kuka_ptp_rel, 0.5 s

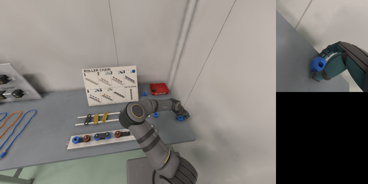R joints -43 63 -75 121 50 31 35, 395 -225 14, 0 0 -100, 1 -100 0, 52, tips 12 8 105, 18 72 105, 4 72 106. Torso joints 552. Base. Head -8 43. Camera 22 147 670, 72 -10 -68, -14 -99 0

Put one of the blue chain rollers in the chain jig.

PTP_REL {A1 0.20, A2 -0.19, A3 0.19, A4 0.01, A5 -0.19, A6 -0.23, A7 0.08}
GRIP(40.6)
SET_thumb({thumb_x 0.0, thumb_y 5.4, thumb_z 0.0})
SET_index({index_x 0.0, index_y -6.8, index_z 0.0})
SET_middle({middle_x 0.0, middle_y -8.3, middle_z 0.0})
